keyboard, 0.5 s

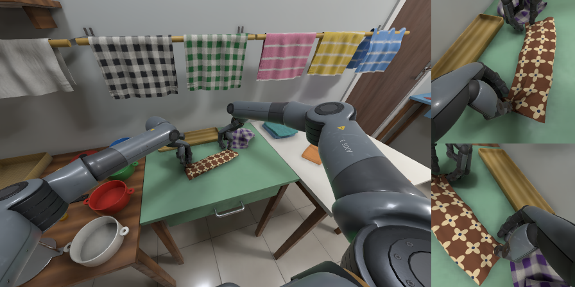R 55 513 584, 6 94 -33, -79 24 56, 18, tips 17 30 124, 25 64 125, 6 64 125, -13 40 67. L -139 509 467, 14 91 -39, -28 -34 -90, 18, tips 17 -30 123, 25 -64 124, 6 -64 124, -13 -40 67. Base. Head -17 40. Camera 1318, 0 64 77, 100 0 0

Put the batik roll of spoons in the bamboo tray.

R> r13 w3 z2 thumb 0 -1 0 index 0 1 0 L> a1 r13 w3 q2 thumb 0 1 0 index 0 -1 0 middle 0 -1 0
